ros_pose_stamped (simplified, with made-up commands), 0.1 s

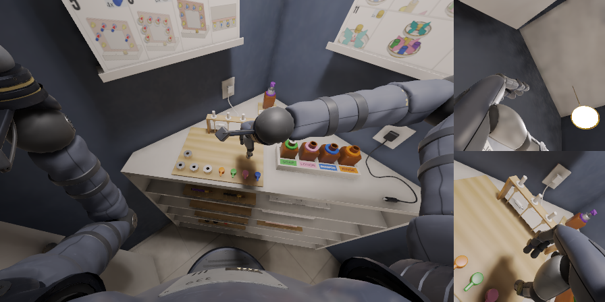R 455 -85 991, 1 -2 -100, 100 10 1, 44, tips 15 17 125, 24 76 126, 7 76 125, -10 40 66, -21 39 59. L 344 219 1435, 33 -63 70, 20 -68 -71, 96, tips 15 12 123, 21 -106 124, 4 -106 125, -13 -107 122, -28 -104 102. Camera 126 -4 1393, 62 -3 -78, -4 -100 0
right_pose: {position: {x: 0.4554, y: -0.0846, z: 0.9905}, orientation: {x: 0.672, y: 0.741, z: -0.001, w: 0.011}}
right_gripper: {position: 0.0439}
right_thumb: {thumb_x: 0.0152, thumb_y: 0.0174, thumb_z: 0.1245}
right_index: {index_x: 0.0239, index_y: 0.0763, index_z: 0.1255}
right_middle: {middle_x: 0.0065, middle_y: 0.0763, middle_z: 0.1253}
right_ring: {ring_x: -0.0100, ring_y: 0.0402, ring_z: 0.0664}
right_little: {little_x: -0.0211, little_y: 0.0394, little_z: 0.0594}
left_pose: {position: {x: 0.3438, y: 0.2188, z: 1.4354}, orientation: {x: -0.114, y: 0.368, z: -0.909, w: 0.159}}
left_gripper: {position: 0.0960}
left_thumb: {thumb_x: 0.0151, thumb_y: 0.0120, thumb_z: 0.1231}
left_index: {index_x: 0.0211, index_y: -0.1057, index_z: 0.1242}
left_middle: {middle_x: 0.0040, middle_y: -0.1062, middle_z: 0.1253}
left_ring: {ring_x: -0.0125, ring_y: -0.1069, ring_z: 0.1215}
left_little: {little_x: -0.0281, little_y: -0.1044, little_z: 0.1022}

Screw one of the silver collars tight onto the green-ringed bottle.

right_pose: {position: {x: 0.4488, y: -0.0360, z: 0.9734}, orientation: {x: 0.622, y: 0.783, z: 0.003, w: 0.008}}
right_gripper: {position: 0.0438}
right_thumb: {thumb_x: 0.0152, thumb_y: 0.0173, thumb_z: 0.1245}
right_index: {index_x: 0.0238, index_y: 0.0763, index_z: 0.1255}
right_middle: {middle_x: 0.0065, middle_y: 0.0763, middle_z: 0.1252}
right_ring: {ring_x: -0.0101, ring_y: 0.0402, ring_z: 0.0658}
right_little: {little_x: -0.0208, little_y: 0.0394, little_z: 0.0596}
left_pose: {position: {x: 0.3438, y: 0.2189, z: 1.4353}, orientation: {x: -0.114, y: 0.369, z: -0.909, w: 0.159}}
